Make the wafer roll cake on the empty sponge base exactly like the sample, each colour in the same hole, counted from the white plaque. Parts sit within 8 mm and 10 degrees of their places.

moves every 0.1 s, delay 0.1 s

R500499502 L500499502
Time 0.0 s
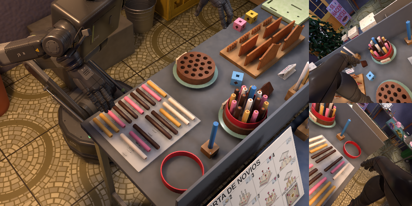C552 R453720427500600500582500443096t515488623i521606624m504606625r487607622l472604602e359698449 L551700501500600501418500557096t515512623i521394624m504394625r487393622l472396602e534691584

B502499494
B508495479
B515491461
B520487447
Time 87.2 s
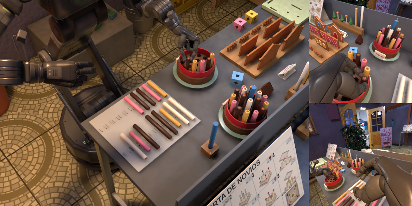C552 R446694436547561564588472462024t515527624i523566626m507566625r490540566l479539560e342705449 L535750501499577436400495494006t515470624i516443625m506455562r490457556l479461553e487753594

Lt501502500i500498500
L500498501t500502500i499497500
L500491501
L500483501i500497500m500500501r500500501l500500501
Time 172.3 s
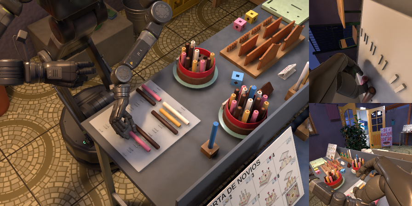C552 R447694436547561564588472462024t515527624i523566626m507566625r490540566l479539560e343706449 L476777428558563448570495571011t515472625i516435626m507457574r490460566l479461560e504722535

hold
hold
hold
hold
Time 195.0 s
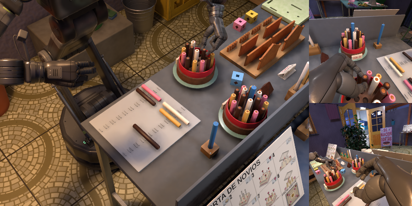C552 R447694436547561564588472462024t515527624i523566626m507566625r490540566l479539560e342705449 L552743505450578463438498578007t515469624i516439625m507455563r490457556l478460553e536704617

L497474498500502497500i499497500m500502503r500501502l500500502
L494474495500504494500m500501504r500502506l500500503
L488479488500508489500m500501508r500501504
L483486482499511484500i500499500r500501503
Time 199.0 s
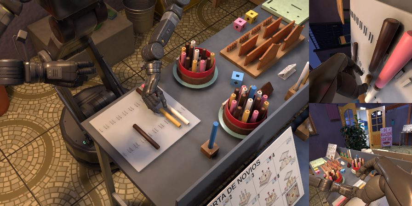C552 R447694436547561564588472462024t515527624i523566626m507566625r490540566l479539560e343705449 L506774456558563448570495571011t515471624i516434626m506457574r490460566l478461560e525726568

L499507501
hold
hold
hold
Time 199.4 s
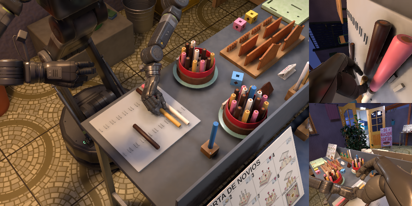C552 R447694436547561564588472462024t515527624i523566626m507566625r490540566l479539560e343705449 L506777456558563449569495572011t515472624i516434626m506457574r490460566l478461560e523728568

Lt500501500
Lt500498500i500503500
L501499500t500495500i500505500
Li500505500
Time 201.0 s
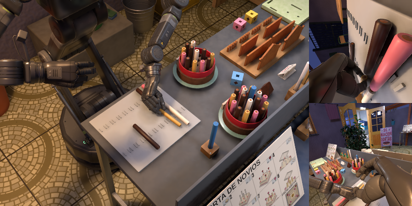C552 R447694436547561564588472462024t515527624i523566626m507566625r490540566l479539560e343705449 L506777456558563449569495572002t515466624i516442625m506456568r491460559l479460554e523728568

L504473506500498504500
L508469512500495508500m500500497l500499498
L514463519500491513500e518484517
L517459525500488517500t501489497m500499498r499499499l500499499e520482523
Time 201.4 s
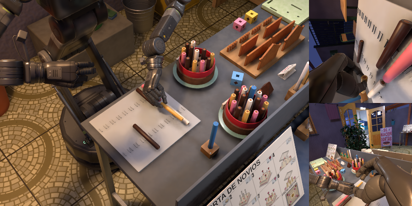C552 R447694436547561564588472462024t515527624i523566626m507566625r490540566l479539560e343705449 L508767458556567451567499575002t515466624i516442625m506456564r491459557l479459552e527725570

L521453530500485521500
L522451533500484523500
L523451535500484524500r500498499
L525451535500483525500
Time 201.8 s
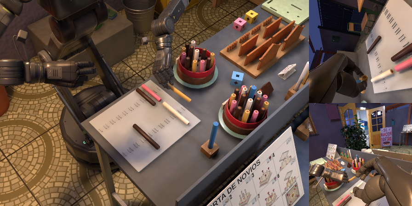C552 R447694436547561564588472462024t515527624i523566626m507566625r490540566l479539560e343706449 L515750470544581461549515586002t515466624i516442625m506455563r490458556l478458551e534717580

L526452536501482526500
L526455536501483526500
L526457537501483526500
L526459537500483526500
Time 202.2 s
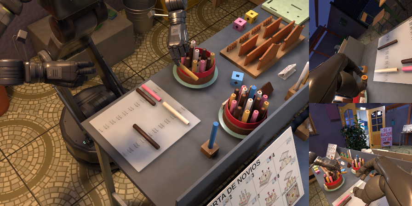C552 R447694436547561564588472462024t515527624i523566626m507566625r490540566l479539560e343706449 L523735482525591468525525593002t515465624i516442625m506455563r490457556l478458551e539708594

L526461537501482526500
L526464538501482526500
L526468537501482526500
L526472537500483526500
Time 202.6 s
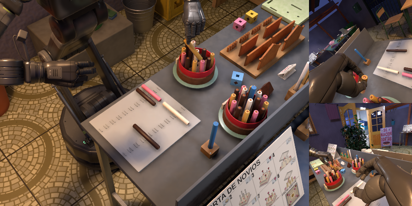C552 R447694436547561564588472462024t515527624i523566626m507566625r490540566l479539560e343706449 L533719498496596472489527596002t515465624i516442625m506455563r490457556l478458551e541699608

L526477537500483526500
L526481538500483526500
L526485537501483525500
L524489536501484525500
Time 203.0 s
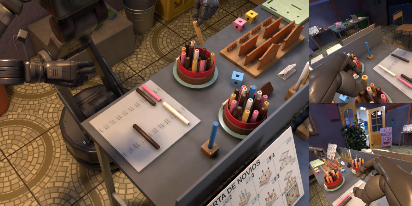C552 R447694436547561564588472462024t515527624i523566626m507566625r490540566l479539560e343706449 L542710512471590468459518590002t515465624i516442625m506455563r490457556l478458551e538690623

L522494532501485522500
L518499528500487519500
L513506519500491513500
L507510511500495508500
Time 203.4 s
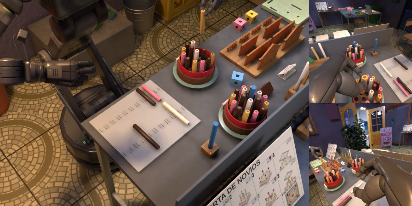C552 R447694436547561564588472462024t515527624i523566626m507566625r490540566l479539560e343706449 L549708523453580462440503580002t515465624i516442625m506455563r490457556l478458551e533682634

L503509504
L501504501
L500501500
hold
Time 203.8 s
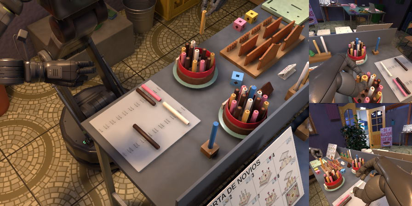C552 R447694436547561564588472462024t515527624i523566626m507566625r490540566l479539560e343706449 L551711525451577460438500578002t515465624i516442625m506455563r490457556l478458551e532680637

hold
hold
hold
L499500499
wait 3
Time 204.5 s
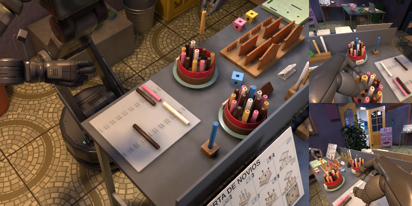C552 R447694436547561564588472462024t515527624i523566626m507566625r490540566l479539560e343705449 L550711525451578461438500578002t515465624i516442625m506455563r490457556l478458551e532680636

Li501510496l501501501
hold
Lt502490497
Ll501501501
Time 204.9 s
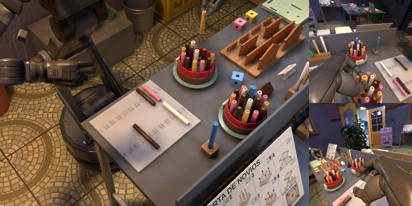C552 R447694436547561564588472462024t515527624i523566626m507566625r490540566l479539560e343705449 L550711525451578461438500578002t515465624i516442625m506455563r490457556l479459552e532680636

hold
Lt501490497
hold
hold
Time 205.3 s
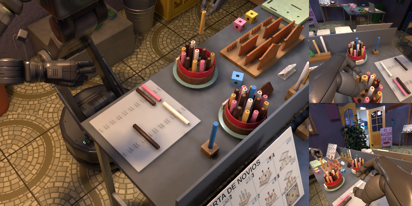C552 R447694436547561564588472462024t515527624i523566626m507566625r490540566l479539560e343705449 L550711525451578461438500578002t516466624i516442625m506455563r490457556l479460552e532680636

hold
L500507500
L501516500500500499500
L501528499
L501535499499500499500
L501541499
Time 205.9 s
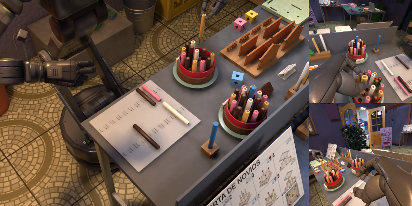C552 R447694436547561564588472462024t515527624i523566626m507566625r490540566l479539560e343705449 L551715525451578461438501578002t516466624i516442625m506455563r490457556l479460552e532681636

L501542500
L500538500
L500532501
L500524501e501504498
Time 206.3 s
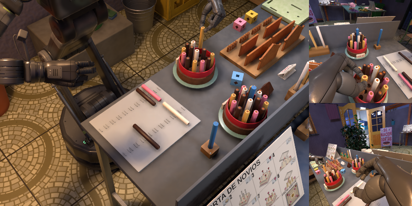C552 R447694436547561564588472462024t515527624i523566626m507566625r490540566l479539560e343706449 L551732524451578460438501578002t516466624i516442625m506455563r490457556l479460552e532685635

L501518502
L501513501
L500511501
L500510500
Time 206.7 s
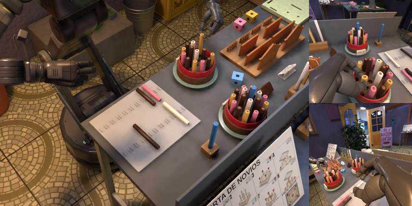C552 R447694436547561564588472462024t515527624i523566626m507566625r490540566l479539560e343706449 L551741525452578460438502578002t516466624i516442625m506455563r490457556l479460552e532687635

L500509500
L500511500
L499513500
L499515500
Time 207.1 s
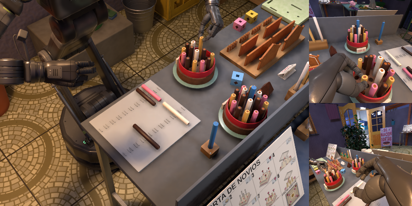C552 R447694436547561564588472462024t515527624i523566626m507566625r490540566l479539560e343706449 L551745525452578460438502578002t516466624i516442625m506455563r490457556l479460552e532689634

L500513500
L500509500
hold
hold
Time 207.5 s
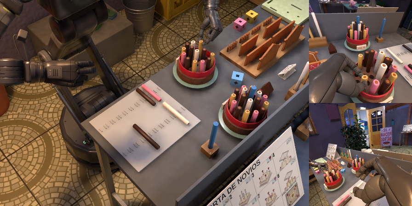C552 R447694436547561564588472462024t515527624i523566626m507566625r490540566l479539560e343706449 L551750525452578460438502578002t516466624i516442625m506455563r490457556l479460552e532691633

hold
L500498500t500495499i501505499l500501501
Lt501500500i500501500l500500501
Lt500501500i500499500l500499500
Lt500502500i500499500l500499500
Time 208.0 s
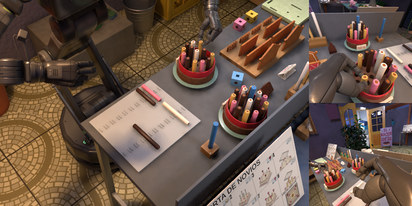C552 R447694436547561564588472462024t515527624i523566626m507566625r490540566l479539560e343706449 L551750525452578460438502578003t516466624i516442625m506455563r490457556l479461553e532691633

Lt500502500i500498500
L500497500t500502500i500497500
L500490500t500503499i499497499
L500481500t499502500i499497500m500500502r500501502l501500501
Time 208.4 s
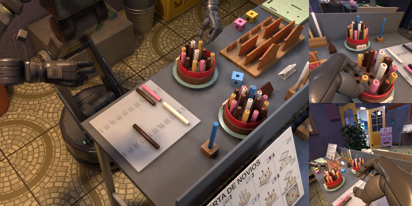C552 R447694436547561564588472462024t515527624i523566626m507566625r490540566l479539560e343706449 L551750525452578460438502578006t517469624i516440625m506455563r490457556l478460553e532691633

L499471499500500499500i499497500m500501505r500504504l501501504
L496465498500501498500m500501504r500501505l500501503
L489467493500505493500t499501500m500501507r500501503
L481475489500509488500i500499500r500499505l500500502
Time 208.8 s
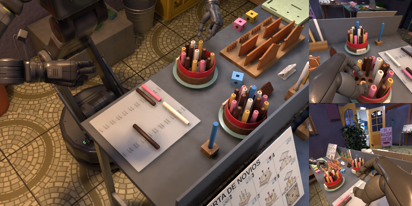C552 R447694436547561564588472462024t515527624i523566626m507566625r490540566l479539560e343706449 L551740525453578460438503578010t516471624i515435625m506456567r490460559l479461555e532687635

L472485483500513482500m500500505
L466492479500515478500
L463498478500516476500m500500502r500500502l500500502
L463501477500516476500
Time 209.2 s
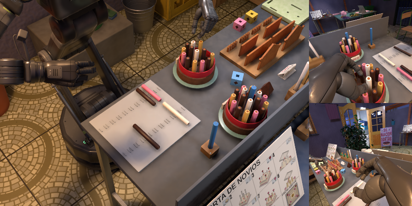C552 R447694436547561564588472462024t515527624i523566626m507566625r490540566l479539560e343706449 L543734520462586465449512585011t515472624i515434625m507457572r490459564l478461557e533687633

L463505478500516476500r500501501
L462508477499517476500m500499501r500501501l501500501
L463511478499517475500
L463513479500517475500
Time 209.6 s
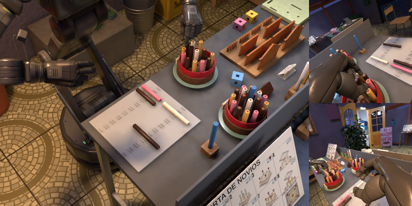C552 R447694436547561564588472462024t515527624i523566626m507566625r490540566l479539560e343706449 L530735512485594471475525594011t515472624i515434625m507457573r490459565l478461559e535695626

L463516479500516475500
L463518479500516476500
L463521479499517476500
L463523479499517476500e494531466
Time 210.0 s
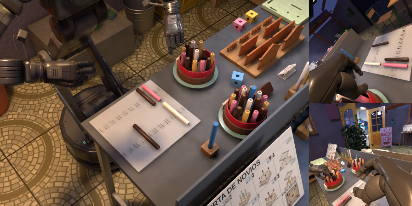C552 R447694436547561564588472462024t515527624i523566626m507566625r490540566l479539560e343706449 L517741504509595471505529596012t515472624i515434625m507456574r490460566l479461559e536707615

L463526480500516476500e492530466
L464529480500516475500
L464531480500516475500
L465533481499517476500
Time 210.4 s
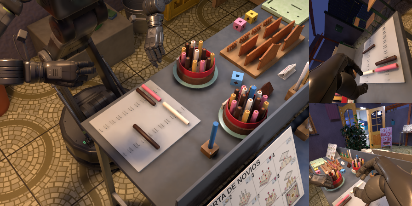C552 R447694436547561564588472462024t515527624i523566626m507566625r490540566l479539560e343705449 L501751494535587465538521590012t515472624i515434625m507456574r490460566l479461559e533719601

L466532482499516477500
L467533483500516478500
L471529485500513481500
L477525487500511484500
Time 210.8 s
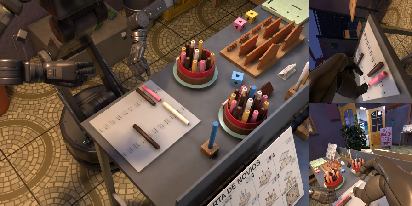C552 R446694436547561564588472462024t515527624i523566626m507566625r490540566l479539560e343705449 L489763487552573455561506579012t515472624i515434625m507456574r490460566l479461559e525730590

L485520492499507489500
L490516495500505493500
L496509499
hold
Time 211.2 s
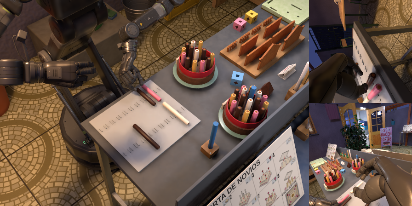C552 R446694436547561564588472462024t515527624i523566626m507566625r490540566l479539560e343705449 L482771483558563449569496573012t515472624i515434625m507456574r490460566l479461559e520735585

hold
hold
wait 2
L502499501
hold
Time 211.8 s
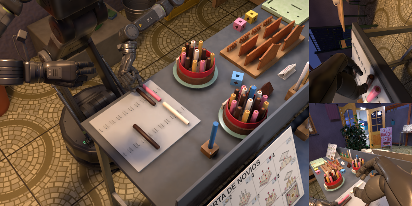C552 R446694436547561564588472462024t515527624i523566626m507566625r490540566l479539560e343706449 L481772482558563448570495572012t515472624i515434625m507456574r490460566l479461559e520735584

hold
hold
L500503500
L500508500
L500511501500499500500
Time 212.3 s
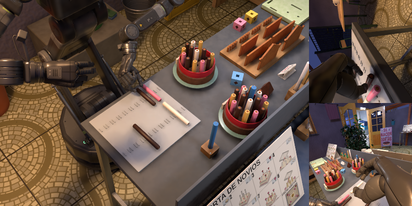C552 R446694436547561564588472462024t515527624i523566626m507566625r490540566l479539560e343706449 L482772482558563448570495572012t515472624i515434625m507456574r490460566l479461559e520735585

L500511501
L500507501
hold
hold
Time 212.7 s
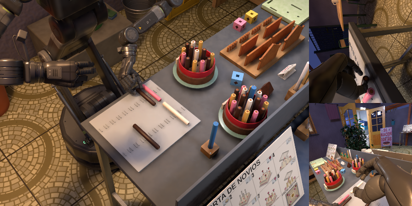C552 R446694436547561564588472462024t515527624i523566626m507566625r490540566l479539560e343706449 L481776482559563449569495572012t515472624i515434625m507456574r490460566l479461559e518736585

hold
Lt500496500i500505500
L501501500
Lt500501500i500505500
Li501505500
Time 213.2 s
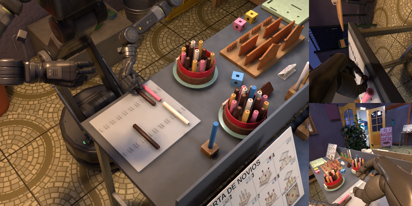C552 R446694436547561564588472462024t515527624i523566626m507566625r490540566l479539560e343705449 L482777482559563449569494572007t515469624i515438625m507456574r490460566l479461559e518736585

L500499501i501505500
Li501505500
Lt501499500i500502499
Lt501494499i501505498m500500499r500500499l500500499
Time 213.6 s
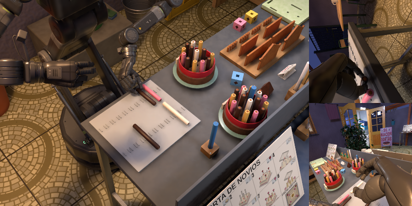C552 R446694436547561564588472462024t515527624i523566626m507566625r490540566l479539560e343705449 L481777482559563449569495572008t514473624i516443626m507456574r490460566l479461559e518736585

Lt501491498i501507497m500500497r500500497l500500497
Lt500494499i500504499
Li500504499m500500497r500500497
L500498501m500500497r500500497l500500498
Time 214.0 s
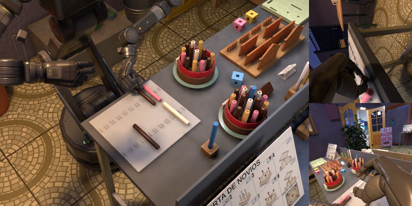C552 R446694436547561564588472462024t515527624i523566626m507566625r490540566l479539560e343705449 L481777482559563449569495572006t515471624i516443625m507456572r490460563l479461557e518736585

L501491501t501495499i501506498m500500497l500499498
L502482501m500500497r500499498l500499498e508493496
L507472503500498504500t501494499m500500497r499499498l500499498e513488498
L512466506500496507500t500494499m500500497e516485502
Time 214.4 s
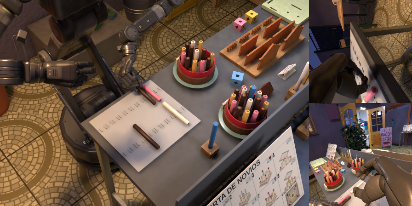C552 R446694436547561564588472462024t515527624i523566626m507566625r490540566l479539560e343706449 L482773482558563449569495572005t515470624i516444625m507456568r491459560l478460555e519735585

L521459510501493512500r500499498
L527454512502491515500t500494498i501506498l500500499
L531449514503489518500t500493498m500500499
L533448515503489520500i501507498m500500499r500499499l500499499
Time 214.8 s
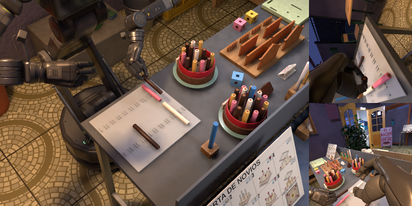C552 R447694436547561564588472462024t515527624i523566626m507566625r490540566l479539560e343706449 L490758486552573455562504579005t515470624i516444625m507456566r490458558l478459553e527728587

L535448517503488521500t500492498i501508497m500499498r499499498l500499499
L537449517503487522500t501491498i502509497
L538452518503487523500t501490498i501510497m500500498l501500499
L540454518504487523500t502489497m500500499
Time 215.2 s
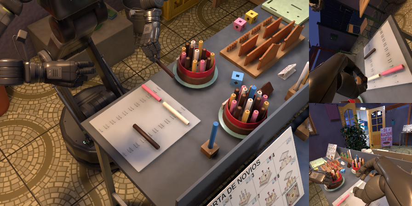C552 R447694436547561564588472462024t515527624i523566626m507566625r490540566l479539560e343706449 L502739493535587466545516588005t514469624i516445625m507455564r490457557l478458552e536715595

L542456520504486524500i501510496
L543457520504485525500t501489497i502511496r500499499l500500499
L543462521504485526500
L544465521504485527500
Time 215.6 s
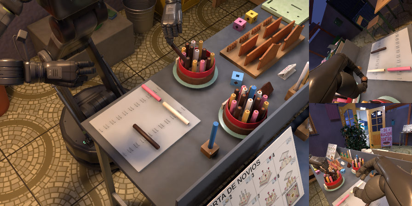C552 R447694436547561564588472462024t515527624i523566626m507566625r490540566l479539560e343706449 L515725499515595474525521594004t515469624i516445625m507455563r490457556l478459551e541700606

L544471522503485527500
L544476522503485527500e497480522
L546482522504485526500
L546486522504485526500
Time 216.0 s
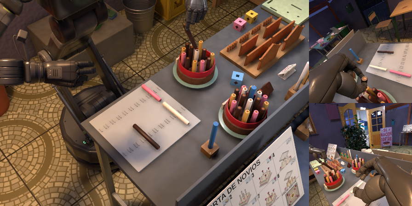C552 R447694436547561564588472462024t515527624i523566626m507566625r490540566l479539560e343706449 L533712508481596479495520598004t514469624i516445625m507455563r490457556l478458551e540692616

L544493522504485526500
L542498521504485525500
L537503519503487523500
L532505516502489519500
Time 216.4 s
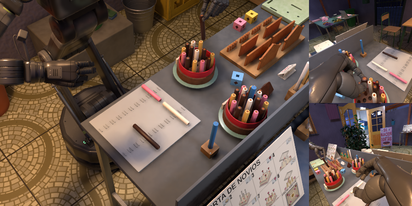C552 R447694436547561564588472462024t515527624i523566626m507566625r490540566l479539560e343706449 L549709516455586478470509595004t514469624i516445625m507455563r490457556l478458551e539689621

L523505512502492513500
L515504508502495509500
L507501504
hold
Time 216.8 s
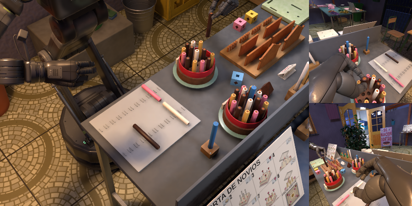C552 R447694436547561564588472462024t515527624i523566626m507566625r490540566l479539560e343706449 L557711520442578475460501592004t514469624i516445625m507455563r490457556l478458551e539689622

L500499500
hold
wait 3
L498500500
hold
